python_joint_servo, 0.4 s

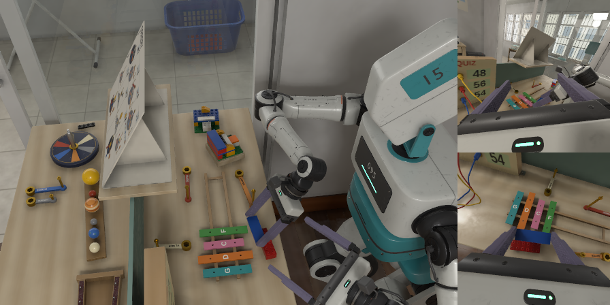R joints 90 18 -83 120 -121 99 92, 450 -8 80, 55 5 -84, 10 -100 1, 95. L joints 5 47 26 137 -78 58 5, 413 179 268, 58 -81 -7, -74 -56 38, 128. Torso joints 201. Base. Camera 650 701 1165, -12 -68 -72, -99 17 0
right.servo_j([1.563, 0.310, -1.456, 2.087, -2.104, 1.720, 1.603])
right.gripper.move(0.095)
left.servo_j([0.079, 0.813, 0.456, 2.400, -1.368, 1.008, 0.087])
left.gripper.move(0.128)
torso.move(0.201)
base.move(0.000, 0.000, 0.000)

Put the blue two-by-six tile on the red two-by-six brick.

right.servo_j([1.507, 0.256, -1.521, 2.071, -2.187, 1.696, 1.655])
right.gripper.move(0.085)
left.servo_j([0.078, 0.812, 0.456, 2.399, -1.368, 1.009, 0.086])
